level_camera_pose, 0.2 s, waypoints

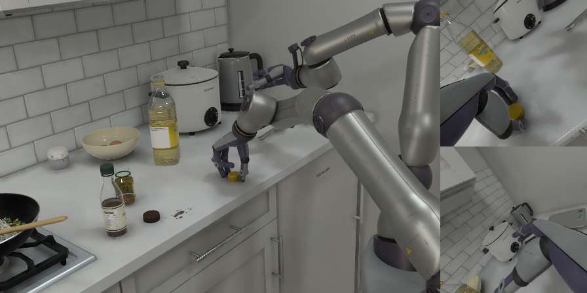R 78 360 1480, -92 31 24, 25 0 97, 106, tips 17 -12 136, 28 115 137, 5 116 138, -18 116 134. L 0 579 1307, 1 100 0, 71 0 -70, 44, tips 17 -22 137, 25 -84 138, 5 -82 137, -11 -31 88. Camera 1505, -2 35 94, 100 7 0
R520590620408531524525500597106t500500500i500500500m500500500r500500500 L500645577501600500571500430044t500500500i500500500m500500500r500500500

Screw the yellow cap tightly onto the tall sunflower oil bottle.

Rr500499500 L500646577501600500571499430050t500505500i500499500m500498501
